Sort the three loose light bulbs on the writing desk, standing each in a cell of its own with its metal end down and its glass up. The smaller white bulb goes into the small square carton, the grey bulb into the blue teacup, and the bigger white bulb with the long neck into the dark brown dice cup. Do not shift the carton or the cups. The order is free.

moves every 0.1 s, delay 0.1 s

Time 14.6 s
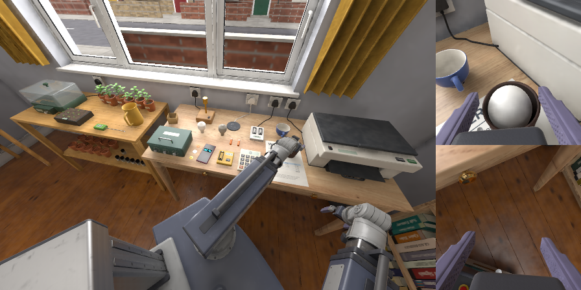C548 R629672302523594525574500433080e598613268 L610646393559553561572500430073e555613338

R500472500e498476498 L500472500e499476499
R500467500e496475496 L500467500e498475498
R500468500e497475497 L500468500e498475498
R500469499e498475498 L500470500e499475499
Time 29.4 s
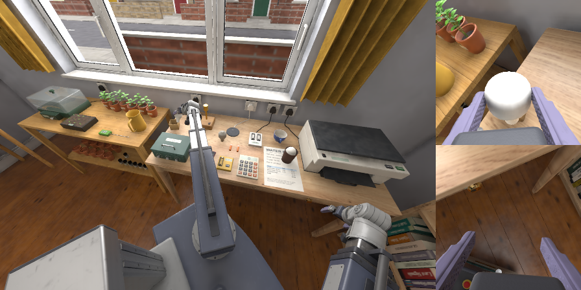C548 R630672302523594525574500433080e599613268 L428650463444560558582530549055e469613403

L478485506516490494500
L479486506515491494500
L482487505514492494500
L488490504511494496500
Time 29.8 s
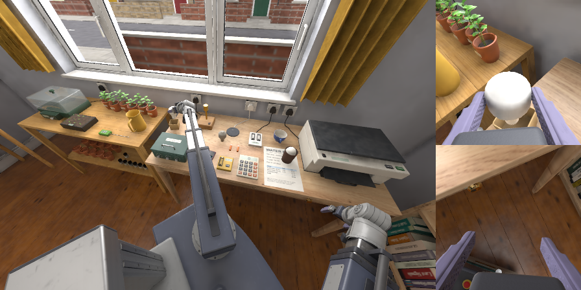C548 R630672302523594525574500433080e599613268 L419646466440552561575511565055e464613403

L492492501507496497500
L497495500
hold
hold
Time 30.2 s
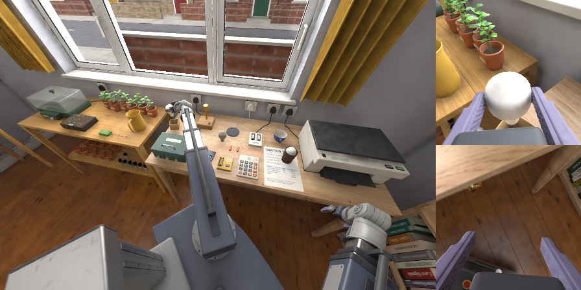C548 R630672302523594525574500433080e599613268 L415643467439548563572500570055e461613404

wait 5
R500501499 L501500500
R500507499e500507499 L501505500e501507500
R501515499e500516499 L501513499e501516500
R501523500e501521501 L501522499e500521500
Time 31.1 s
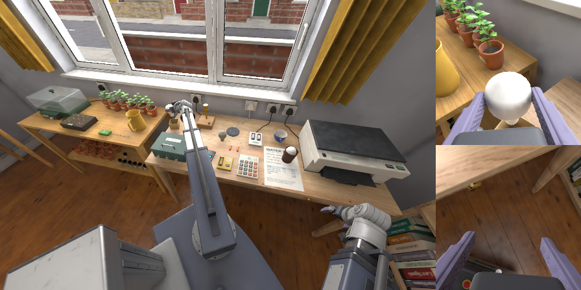C548 R629672302523594525574500433080e599612267 L415643467439548563572500570055e461612404

R501530500e503525502 L501528499e499525501
R500531500e503525502 L500529499e499525502
R501530499e502525501 L500527499501500501500e499525501
R500529499e500525500 L501526499e500525500
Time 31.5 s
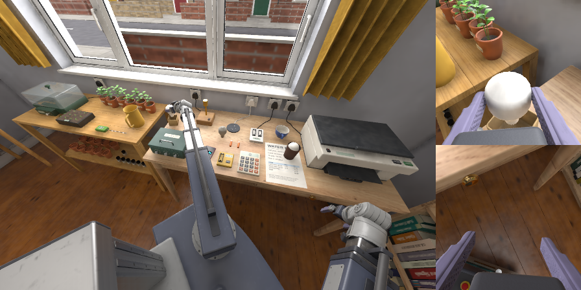C548 R630672302522595524574500433080e599612268 L415644467439549562572500570055e461612404

R501529499e500524500 L501525500e500524500
R500529500e500525500 L501525500e500525501
R501528499e500525499 L501524500e500525500
R500522499e497524497 L501519499e501524498
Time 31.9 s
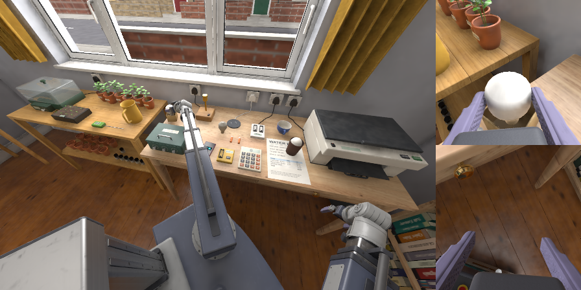C548 R630672302522594524574500433080e599612268 L415644467439549562572500570055e461612404

R501514499e498516497 L501511499e501516499
hold
hold
hold
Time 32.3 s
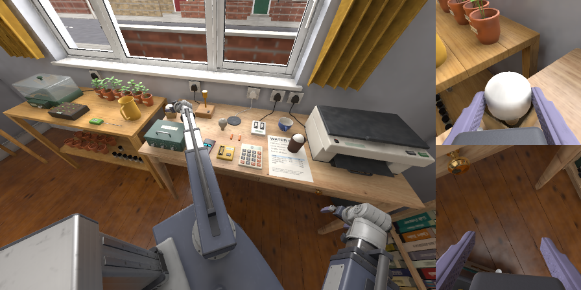C548 R630672302523594525574500433080e599613267 L415643467438547563572500570055e461613404

hold
L500498499500500500518
hold
hold
hold
L501499500
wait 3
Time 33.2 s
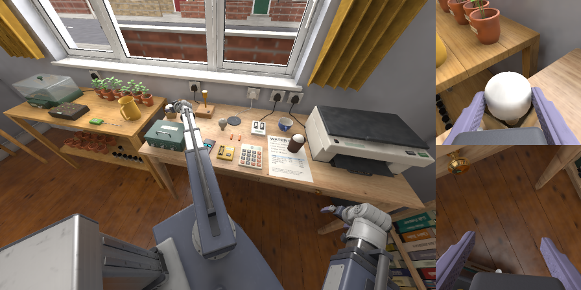C548 R630672302523594525574500433080e599613267 L415643467439547563572500570056e461613404

hold
hold
hold
hold
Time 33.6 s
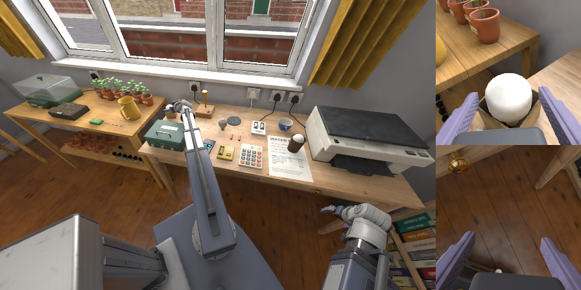C548 R630672302523594525574500433080e599613267 L415643467439547563572500570073e461613404

R500499500 L500498499
R500496500e500496500 L500494499e500496500
R500490500e500490500 L500489499e500490500
R501483499e500483499 L501482499e500483500
R501476499e499479498 L501475499e501479500
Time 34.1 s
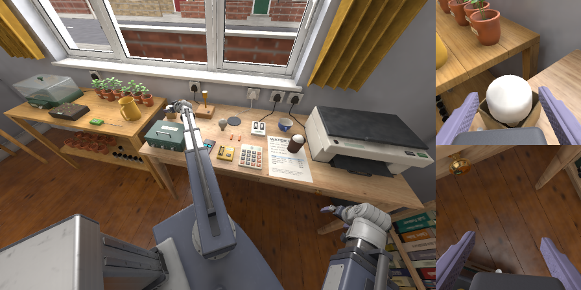C548 R630672302523594525574500433080e599613268 L415643467438547563572500570073e461613404

R501470499e498476497 L501469500e501476499
R500467499e497475496 L501467500e502475499
R500468499e497475497 L501468500e501475499
R500470500e499476499 L501470499e500476499
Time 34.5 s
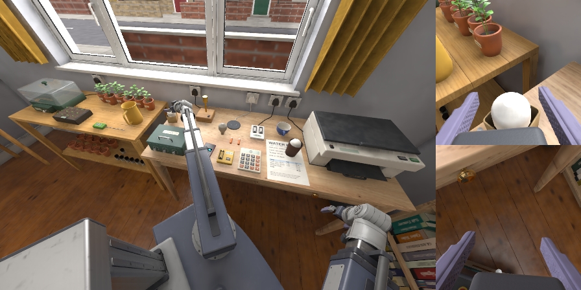C548 R630671302524593526574500433080e598613267 L415642467438546563572500570073e461613403

R501469500e500475500 L500470499e500475499
R501470500e500475500 L500471499e500475500
R501469499e500475499 L500471500e500475500
R501469499e499475499 L501470500e500475500
